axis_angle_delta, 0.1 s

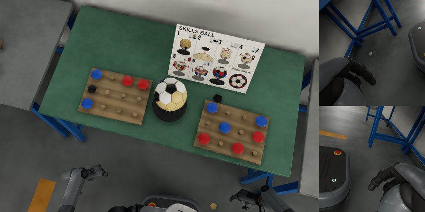R 224 -361 484, -29 17 -94, 50 87 0, 40, tips 17 8 124, 27 85 125, 6 44 75, -13 40 67. L 260 422 564, 0 1 -100, -49 87 1, 40, tips 17 -7 124, 27 -84 125, 6 -44 75, -13 -40 66. Base. Camera 103 66 2334, 32 4 -95, 13 -99 0

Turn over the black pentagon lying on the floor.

right position: 0.0 0.0 -2.0; gripper: 4.1; thumb: 0.0 0.0 0.0; index: 0.0 0.0 0.0; middle: 0.0 0.0 0.0; ring: 0.0 -0.1 0.0
left position: 0.0 0.0 -2.0; rotation: -0.43 0.88 -0.22 0.1; gripper: 4.1; thumb: 0.0 0.0 0.0; index: 0.0 0.0 0.0; middle: 0.0 0.0 0.0; ring: 0.0 0.0 0.0
base: 0.0 0.0 0.0
